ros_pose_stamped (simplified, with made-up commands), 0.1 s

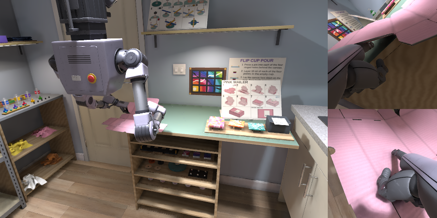R 266 -129 810, -20 8 -98, 83 54 -13, 5, tips 32 76 90, 31 148 90, 5 43 74, -11 40 66, -27 37 61. L 560 128 802, 20 -29 -93, -8 94 -32, 2, tips 33 -78 95, 31 -147 93, 5 -44 74, -11 -40 66, -27 -37 60. Base. Camera -872 -648 1448, 89 28 -36, 29 -96 -4
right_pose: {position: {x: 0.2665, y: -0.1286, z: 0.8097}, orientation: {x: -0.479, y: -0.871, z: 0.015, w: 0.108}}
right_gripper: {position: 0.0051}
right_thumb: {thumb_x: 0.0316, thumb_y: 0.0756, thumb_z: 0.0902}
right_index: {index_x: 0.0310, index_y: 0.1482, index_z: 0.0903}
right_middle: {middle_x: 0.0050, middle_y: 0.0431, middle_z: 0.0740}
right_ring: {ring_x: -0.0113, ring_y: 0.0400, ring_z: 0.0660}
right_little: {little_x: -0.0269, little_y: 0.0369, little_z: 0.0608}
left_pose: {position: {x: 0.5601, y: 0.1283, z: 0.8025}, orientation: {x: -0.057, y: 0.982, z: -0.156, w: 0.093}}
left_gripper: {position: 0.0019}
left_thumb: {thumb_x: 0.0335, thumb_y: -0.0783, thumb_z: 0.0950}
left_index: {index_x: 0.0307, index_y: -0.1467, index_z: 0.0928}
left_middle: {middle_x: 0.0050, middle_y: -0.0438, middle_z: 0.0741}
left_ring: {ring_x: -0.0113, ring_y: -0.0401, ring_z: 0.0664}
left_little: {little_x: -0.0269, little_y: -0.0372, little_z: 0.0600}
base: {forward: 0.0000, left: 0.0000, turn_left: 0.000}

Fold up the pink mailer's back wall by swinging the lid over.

right_pose: {position: {x: 0.2607, y: -0.1312, z: 0.7958}, orientation: {x: -0.477, y: -0.870, z: 0.041, w: 0.122}}
right_gripper: {position: 0.0000}
right_thumb: {thumb_x: 0.0318, thumb_y: 0.0755, thumb_z: 0.0901}
right_index: {index_x: 0.0300, index_y: 0.1393, index_z: 0.1014}
right_middle: {middle_x: 0.0050, middle_y: 0.0435, middle_z: 0.0745}
right_ring: {ring_x: -0.0112, ring_y: 0.0400, ring_z: 0.0659}
right_little: {little_x: -0.0267, little_y: 0.0367, little_z: 0.0616}
left_pose: {position: {x: 0.5588, y: 0.1156, z: 0.8220}, orientation: {x: -0.029, y: 0.974, z: -0.198, w: 0.101}}
left_thumb: {thumb_x: 0.0335, thumb_y: -0.0785, thumb_z: 0.0958}
left_index: {index_x: 0.0317, index_y: -0.1497, index_z: 0.0878}
left_middle: {middle_x: 0.0050, middle_y: -0.0438, middle_z: 0.0740}
left_ring: {ring_x: -0.0111, ring_y: -0.0403, ring_z: 0.0658}
left_little: {little_x: -0.0276, little_y: -0.0374, little_z: 0.0604}
base: {forward: 0.0000, left: -0.0002, turn_left: 0.000}
